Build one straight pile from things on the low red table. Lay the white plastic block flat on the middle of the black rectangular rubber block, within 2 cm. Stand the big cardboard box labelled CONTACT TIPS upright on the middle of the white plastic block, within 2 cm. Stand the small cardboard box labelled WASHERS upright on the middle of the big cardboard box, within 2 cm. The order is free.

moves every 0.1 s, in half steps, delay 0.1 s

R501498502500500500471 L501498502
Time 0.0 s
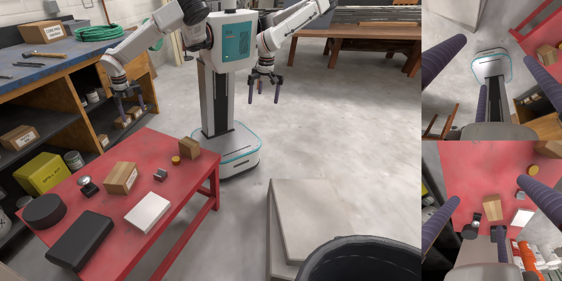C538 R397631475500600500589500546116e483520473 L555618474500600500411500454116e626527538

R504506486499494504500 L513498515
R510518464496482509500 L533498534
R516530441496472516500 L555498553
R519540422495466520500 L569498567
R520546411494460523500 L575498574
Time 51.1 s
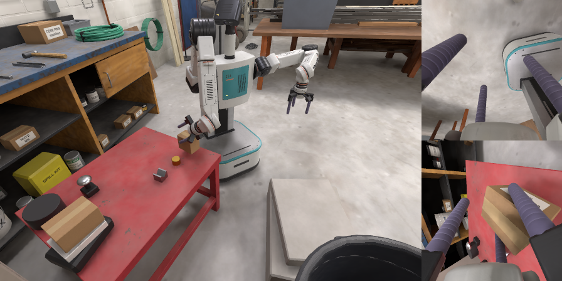C538 R455673489439562550578539548082e489548504 L630677549500600500411500454116e669613639

hold
hold
hold
R500470500498496501500
R497442497498492501500
R483426476499484498500e481468551
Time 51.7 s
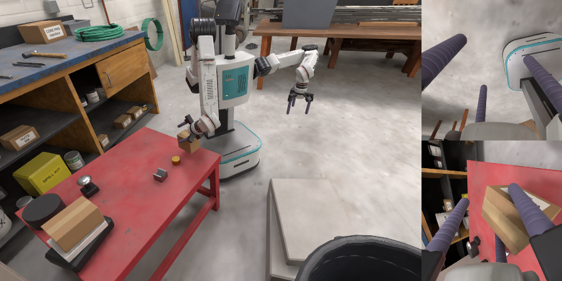C538 R455671488438561549578540549082e490546506 L630678549500600500411500454116e669613639

R465428452500478500500e471476537
R451446431500476500500
R441464417500476500500
R437474410500474500500e463508479
R436476408500474500500e456510477
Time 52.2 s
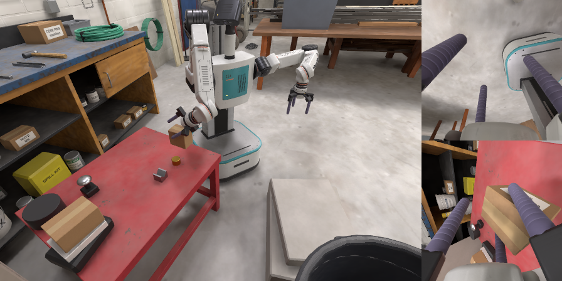C538 R445655474430562536567539563082e483541514 L630678549500600500411500454116e669613639

R438478408498474501500e454512478
R439478409498472501500e452512478
R439478409500472500500e450512479
R438478408498474501500e448516480
R438478408498474501500e447518482
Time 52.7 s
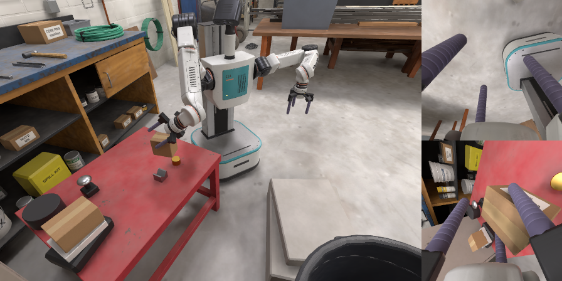C538 R428650448423561518550539577082e469544508 L630677549500600500411500454116e669613639

R440478409500472500500e445520483
R440476409499472498500e443520483
R440476409498474499500e443524483
R440476409498474501500e443528483
R440478409498472501500e445532483
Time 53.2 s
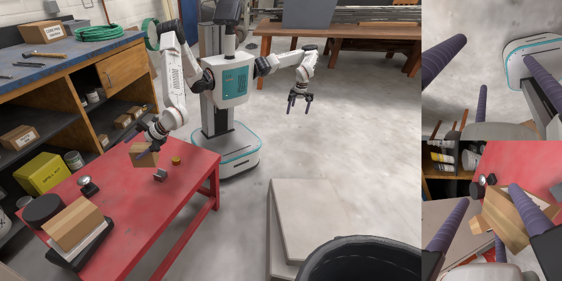C538 R413645425421562502532539586082e454549504 L630677549500600500411500454116e669613639

R442476408498472501500e445532483
R442474408498472501500e447536482
R442474408498472499500e449540481
R444476408498472499500e450546479
R444474408498474501500e454550476
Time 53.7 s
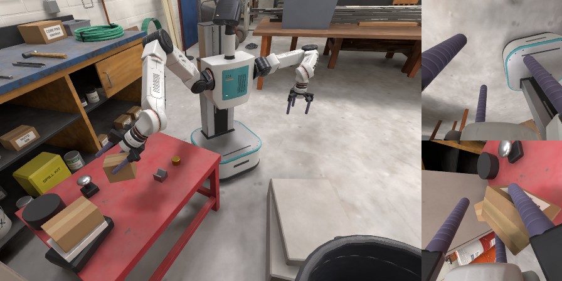C538 R394640397424562480508539592082e439559499 L630677549500600500411500454116e669614639

R444474408498474501500
R444474408498472501500
R447474411498472501500
R452474420498474501500
R458476427498478501500
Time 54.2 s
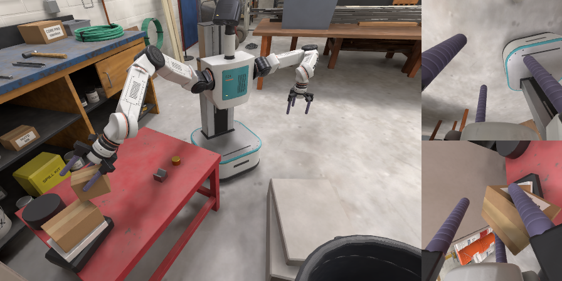C538 R378635371431562463486539591082e429574491 L630677549500600500411500454116e669613639

R463480436498480501500
R470484448498482501500
R476488459496486501500
R479488462496488499500
R485500469498488499500
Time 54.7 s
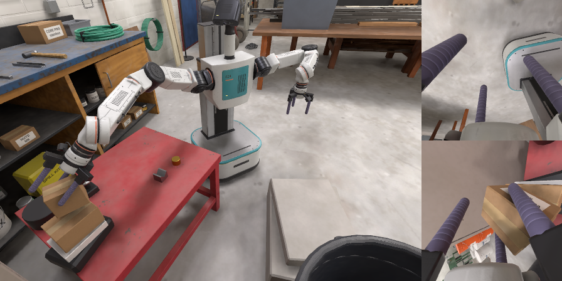C538 R368632355438562452471539587082e429589482 L630677549500600500411500454116e669614639

R491516482498488501500
R497518490
R503506497500496500500
hold
R503492503
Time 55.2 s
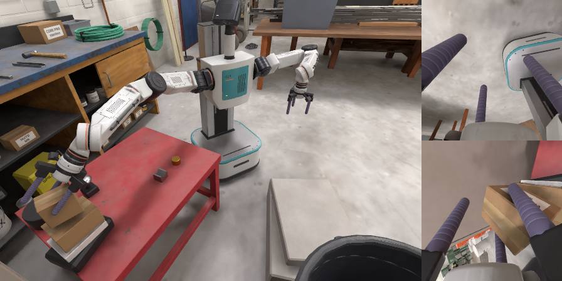C538 R365637349441561447464539585082e430596478 L630677549500600500411500454116e669614639

hold
hold
hold
hold
hold
R505490509
